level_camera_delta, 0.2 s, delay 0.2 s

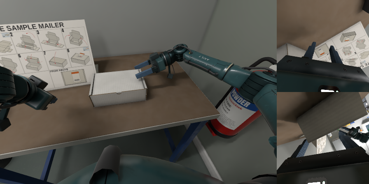R -3 319 462, -92 37 -16, 7 -25 -97, 102. L -325 297 281, -27 77 59, -82 -50 28, 46. Base. Head -11 45. Camera 1205, 0 70 71, 100 0 0

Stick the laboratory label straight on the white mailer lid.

R502457502507496488455 L399501495506520521500 B500500500
